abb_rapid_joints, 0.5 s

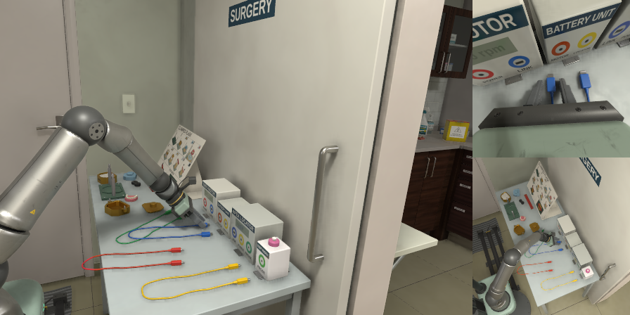R joints -21 36 13 99 -76 39 -74, 642 233 18, 65 -19 -73, -28 -96 0, 33. Torso joints 387. Camera 232 -765 549, 46 85 -25, 88 -46 5
MoveAbsJ [-21.3,35.8,13.2,99.3,-75.7,38.5,-73.7], vmax, fine, tool0;
g_MoveTo 32.8;
Set_torso [387.0];

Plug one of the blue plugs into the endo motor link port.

MoveAbsJ [-21.1,35.5,13.4,99.5,-75.7,38.3,-74.2], vmax, fine, tool0;
g_MoveTo 0.0;
